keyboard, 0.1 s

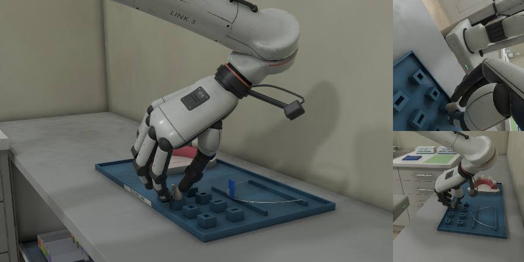R -44 252 835, -21 89 41, -87 1 -49, 20, tips 22 46 177, 30 87 178, 6 87 178, -17 88 172, -39 91 155. Base. Camera 1159, 0 19 98, 100 2 0

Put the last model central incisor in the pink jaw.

> x3 index 0 -1 0 ring 0 -1 0 little 0 -2 0
